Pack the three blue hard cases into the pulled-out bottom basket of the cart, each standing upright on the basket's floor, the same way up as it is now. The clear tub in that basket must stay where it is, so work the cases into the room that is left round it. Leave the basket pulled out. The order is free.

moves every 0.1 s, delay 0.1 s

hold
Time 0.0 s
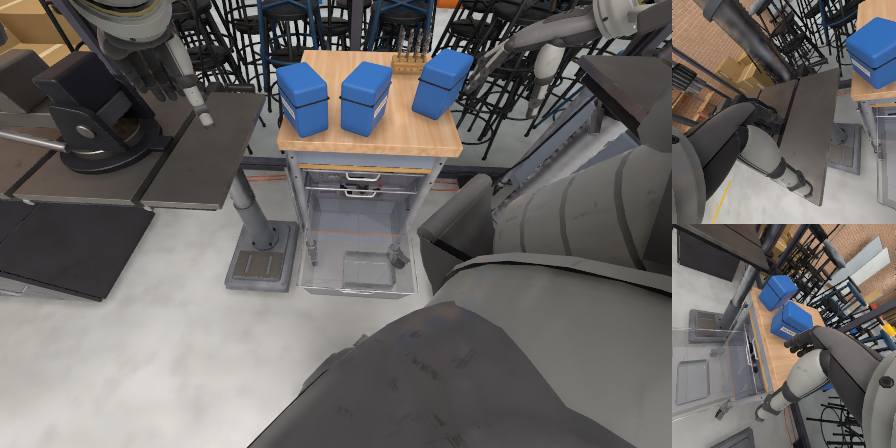C558 R561546342500600500434500575081t513490603i518589604m503590605r489590602l476588586e619539272 L449540327500600500566500425081t513510603i518411604m503410605r489410602l476412586e405502256 E459558

E495492
E485473
E475456
E474454
hold
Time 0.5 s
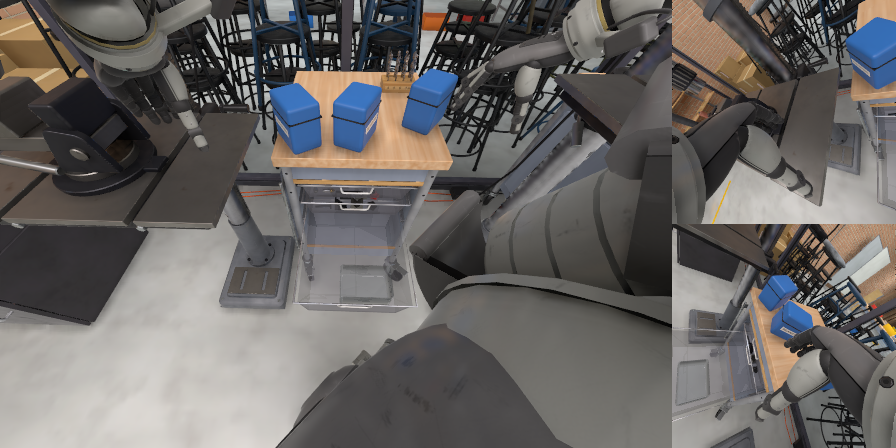C553 R556547344500600500430500572081t513490603i518589604m503590605r489590602l476588586e617540276 L445541323500600500570500428081t513510603i518411604m503410605r489410602l476412586e404504250 E456553

hold
hold
hold
hold
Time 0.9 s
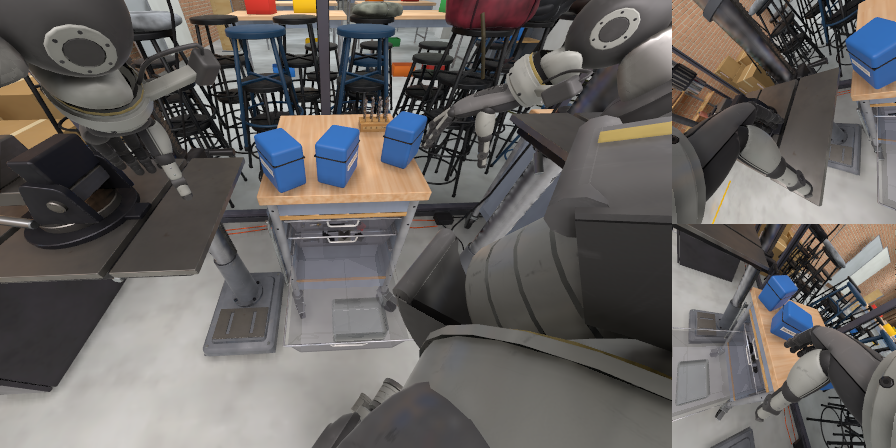C547 R549549345500600500426500567081t513490603i518589604m503590605r489590602l476588586e614542281 L439543318500600500574500433081t513510603i518411604m503410605r489410602l476412586e403505242 E452547

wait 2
Ri500501500
Rt500495498i500506497m500503498r500501500
Rt499488494i500513493m500510495r500506497l500503498
Rt500483490i500517490m500516490r500513492l499508494
Rt500484488i500517488m500517488r500515490l498514488
Ri500512490m500512490r500515489l498515486
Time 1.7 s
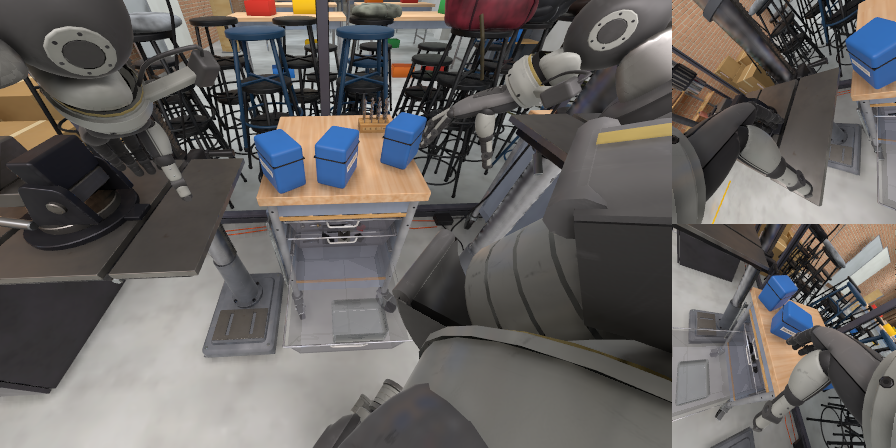C547 R549549345500600500426500567081t512479598i518598600m503599600r489596599l476590584e614542281 L439543318500600500574500433081t513510603i518411604m503410605r489410602l476412586e403505242 E452547

Ri500509492
Rt500498498i500505494r500505495
Ri500501498l500502497
R500497499i500500499
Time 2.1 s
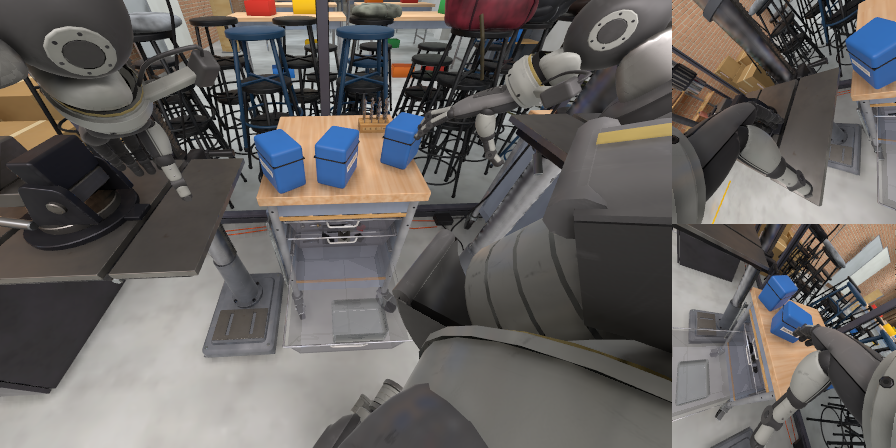C547 R549549345500600500426500567081t513469590i518611590m503610591r489610589l474604571e614542281 L439543318500600500574500433081t513510603i518411604m503410605r489410602l476412586e403505242 E452547

R501491495500499500500t500500499i500499500 L500500499
R502484489500498500500
R503478481500497499500 L499500498
R504473474501497499500e501499496 L499500498
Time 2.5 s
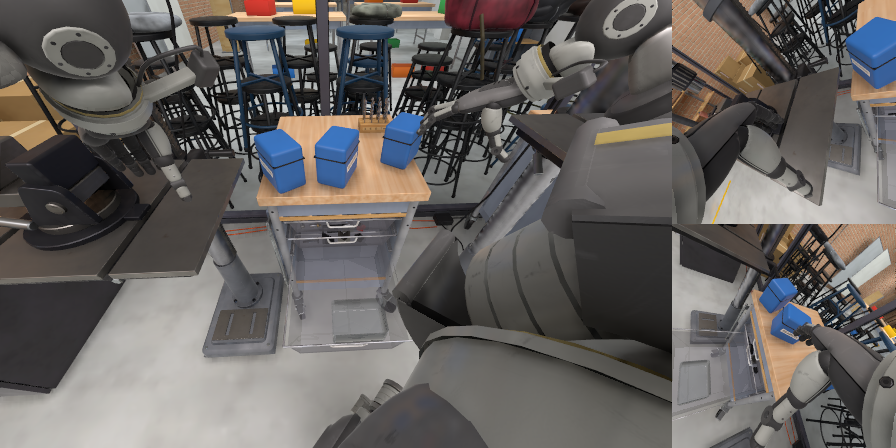C547 R549545343500600500425500566081t513469589i518610590m503611591r489611587l475604572e614541281 L439543318500600500574500433081t513510603i518411604m503410605r489410602l476412586e403505242 E452547

R504468467e501499496 L499500498
R503465463500499499500e501495499 L499500498501500500500
R500463461500499499500e501489503 L499500497
R496464463500500499500 L499500497
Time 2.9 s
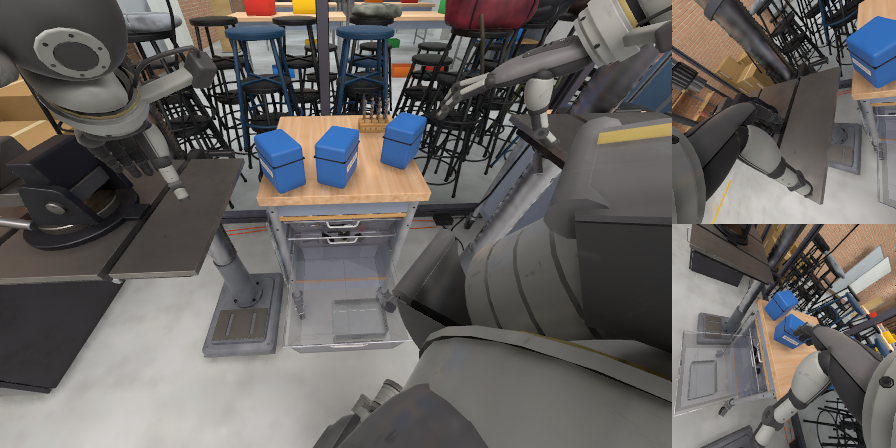C547 R551532330501600501423500564081t513469589i518610590m503611591r489611587l475604572e615540280 L439543317500600501574500433081t513510603i518411604m503410605r489410602l476412586e402505241 E452547

R492466467500500499500 L499500498501501500500
R486469473500500499500 L499500498
R479474483500500499500 L499501497
R473481493500500499500 L499500497
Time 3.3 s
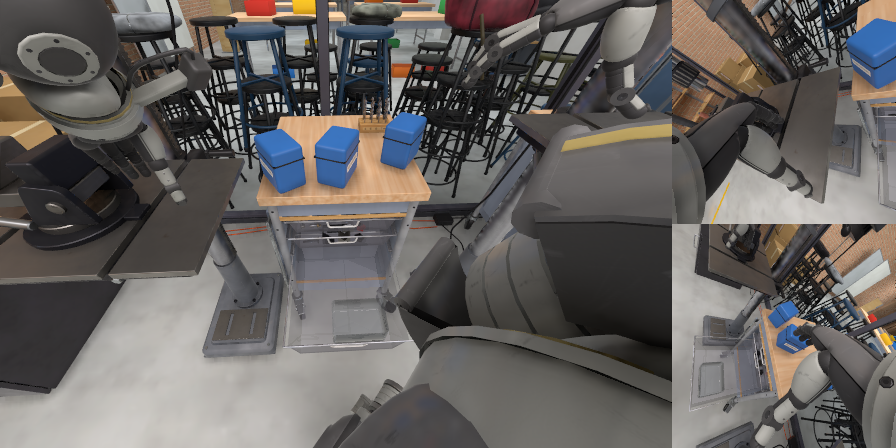C547 R548517316503600503423501564081t513469589i518610590m503611591r489611587l475604572e615531284 L438543316500600502574501432081t513510603i518411604m503410605r489410602l476412586e401506240 E452547

R468487503 L499500497501500499500
R464492512501499499500e485473539 L499500497
R459497520501497499500e479477546 L499500497501501500500
R457501526501496499500e474483549 L499500498501501500500
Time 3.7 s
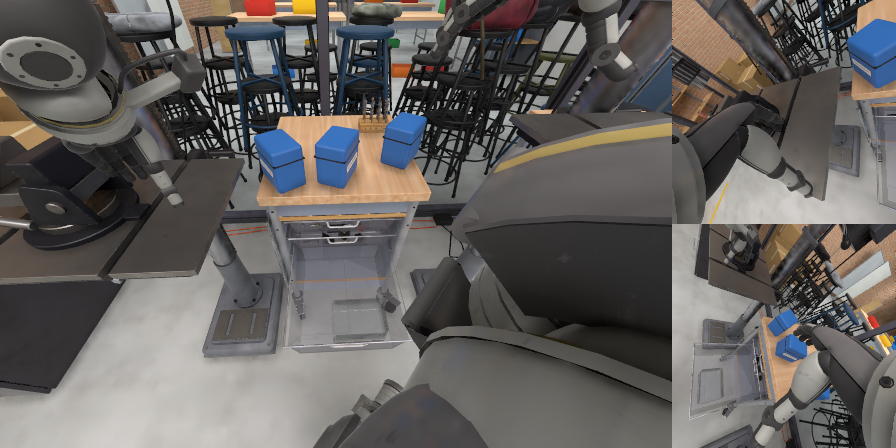C547 R535511316505600503423501564081t513469589i518610590m503611591r489611587l475604572e611518297 L438543314501600503574501432081t513510603i518411604m503410605r489410602l476412586e400506239 E452547

R457505530502494499500e469492550 L499501497
R457508532502491499500 L498500497501501499500
R459510534502488499500 L498499497
R462512534502486499500 L499499497501501500500
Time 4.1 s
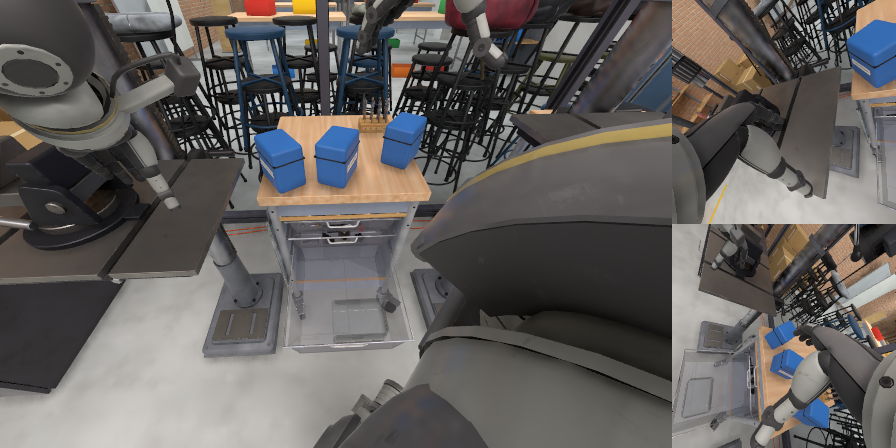C547 R517513328506600506417502556081t513469589i518610590m503611591r489611587l475604572e598514319 L438543313502600504573502431081t513510603i518411604m503410605r489410602l476412586e399506237 E452547

R465513532502485499500e452533545 L499500496
R466514531502484499500e458530533 L499501496501500500500
R469514529502482499500 L499500496501500499500
R473515528502482499500 L499500496501501499500
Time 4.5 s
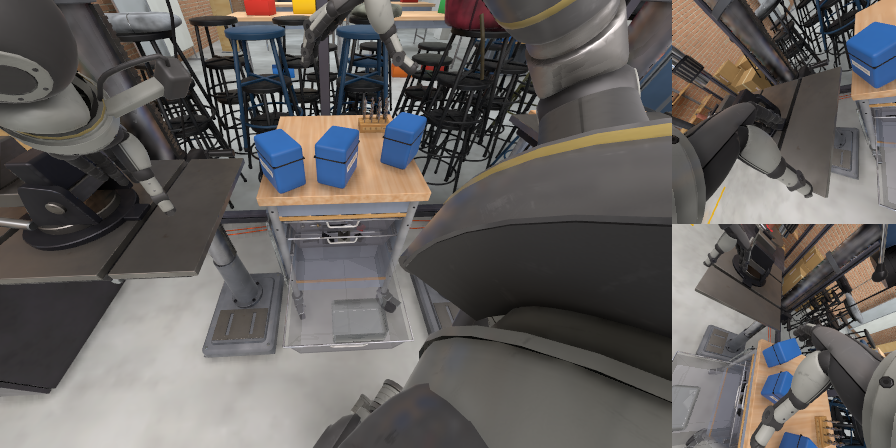C547 R501518342506599509407502537081t513469589i518610590m503611591r489611587l475604572e578526337 L437543312502600506572503431081t513510603i518411604m503410605r489410602l476412586e398507235 E452547

R475515527502482499500 L499500497
R475515527502481500500 L498500497501501500500
R477515526502481500500 L499500497
R480516524503482500500 L499500497
